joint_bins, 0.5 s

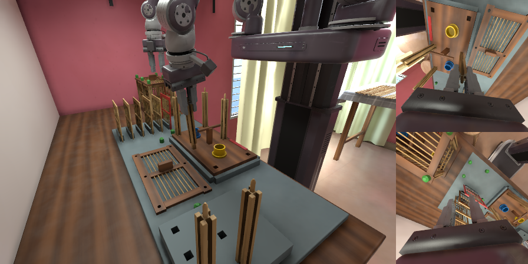R joints 36 24 29 96 0 31 -81, 370 -411 1046, 0 0 -100, -71 70 0, 34. L joints -21 49 12 91 23 35 -88, 429 -5 981, -17 -18 -97, 98 1 -17, 18. Torso joints 849. Base. Camera 650 434 1137, -45 -79 -43, -86 51 -3

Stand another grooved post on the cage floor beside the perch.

128 128 128 128 128 128 127 93 113 122 131 139 108 108 160 1 128 128 128 128
